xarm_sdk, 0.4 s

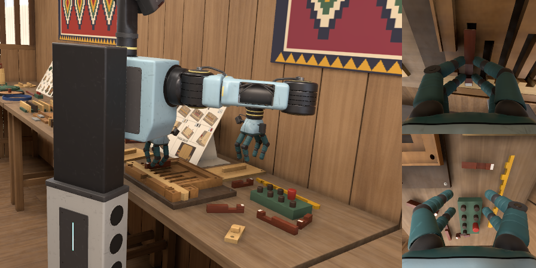R 383 -297 936, 0 0 -100, 90 -43 0, 54, tips 19 -35 131, 19 35 131, -19 34 131, -19 -35 131. L 310 51 862, 5 10 -99, -42 -90 -11, 9, tips 19 13 129, 19 -12 130, -19 -13 130, -19 12 130. Base. Camera -945 -774 1313, 87 44 -22, 47 -88 6
right.set_servo_cartesian([382.8, -297.2, 936.1, 179.8, -0.2, 64.4])
right.set_gripper_position(410)
right.move_thumb(19.0, -34.8, 131.2)
right.move_index(18.6, 35.3, 131.0)
right.move_middle(-18.6, 34.2, 131.2)
right.move_ring(-18.6, -34.6, 131.2)
left.set_servo_cartesian([309.7, 51.3, 861.8, -173.7, -0.2, -24.8])
left.set_gripper_position(68)
left.move_thumb(18.6, 12.8, 128.9)
left.move_index(18.6, -12.3, 129.6)
left.move_middle(-18.6, -12.8, 129.8)
left.move_ring(-18.6, 12.3, 129.6)
base.move(0.0, 0.0, 0.0)

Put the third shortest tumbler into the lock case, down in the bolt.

right.set_servo_cartesian([382.9, -297.4, 936.0, 179.8, -0.2, 64.4])
right.set_gripper_position(407)
right.move_thumb(19.0, -34.7, 131.2)
right.move_index(18.6, 35.7, 131.1)
right.move_middle(-18.6, 34.5, 131.2)
right.move_ring(-18.6, -34.7, 131.1)
left.set_servo_cartesian([309.3, 50.9, 852.7, -176.1, -0.2, -24.7])
left.set_gripper_position(0)
left.move_thumb(18.5, -11.3, 115.8)
left.move_index(18.6, 26.0, 101.0)
left.move_middle(-18.6, 26.2, 98.8)
left.move_ring(-18.6, -26.0, 101.2)
base.move(-0.1, 0.1, 0.0)
